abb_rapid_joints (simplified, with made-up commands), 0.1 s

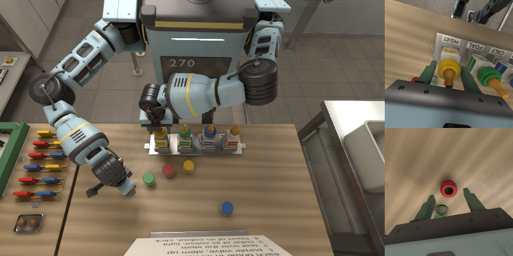R joints 83 44 -89 89 -101 81 -94, 492 -267 61, 0 -1 -100, -65 -76 1, 68. L joints 112 -13 -108 91 103 -69 100, 299 -140 147, 1 1 -100, 0 100 1, 58. Torso joints 513. Base. Camera 678 -50 863, -48 5 -88, 2 100 4
T_ROB_R: MoveAbsJ [83.2,43.8,-88.6,88.7,-101.5,80.8,-94.1], v10, fine, tool0;
T_ROB_R: g_MoveTo 68.5;
T_ROB_L: MoveAbsJ [112.3,-13.4,-108.4,91.4,103.4,-69.4,100.3], v10, fine, tool0;
T_ROB_L: g_MoveTo 58.4;
Set_torso [512.6];
Set_base [0.0,0.0,0.0];

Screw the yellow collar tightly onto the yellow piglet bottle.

T_ROB_L: MoveAbsJ [112.4,-13.4,-108.4,91.4,103.4,-69.3,102.4], v10, fine, tool0;
